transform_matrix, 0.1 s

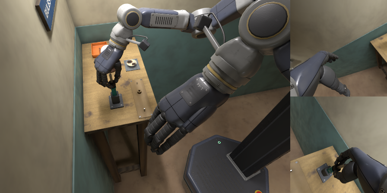R 545 -373 118, 0 0 -100, 95 30 0, 16, tips 15 30 124, 24 61 126, 6 62 125, -10 40 63, -21 39 57. L 491 -50 274, 0 0 -100, -100 0 0, 96, tips 15 12 123, 21 -106 124, 4 -106 125, -13 -107 122, -28 -104 102. Base. Camera 628 101 619, -26 -57 -78, -91 42 0
right matrix: -0.305 0.952 -0.003 0.545 0.952 0.305 -0.004 -0.373 -0.003 -0.004 -1.000 0.118; gripper: 0.016; thumb: 0.015 0.030 0.124; index: 0.024 0.061 0.126; middle: 0.006 0.062 0.125; ring: -0.010 0.040 0.063; little: -0.021 0.039 0.057
left matrix: 0.000 -1.000 -0.003 0.491 -1.000 0.000 0.002 -0.050 -0.002 0.003 -1.000 0.274; gripper: 0.096; thumb: 0.015 0.012 0.123; index: 0.021 -0.106 0.124; middle: 0.004 -0.106 0.125; ring: -0.013 -0.107 0.122; little: -0.028 -0.104 0.102
base: 0.000 0.000 0.000

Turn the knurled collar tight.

right matrix: 0.148 0.989 -0.002 0.546 0.989 -0.148 0.002 -0.372 0.002 -0.002 -1.000 0.118; gripper: 0.001; thumb: 0.016 0.040 0.121; index: 0.023 0.055 0.124; middle: 0.006 0.057 0.123; ring: -0.010 0.040 0.061; little: -0.020 0.040 0.055
left matrix: 0.000 -1.000 -0.001 0.491 -1.000 0.000 0.002 -0.050 -0.002 0.001 -1.000 0.274
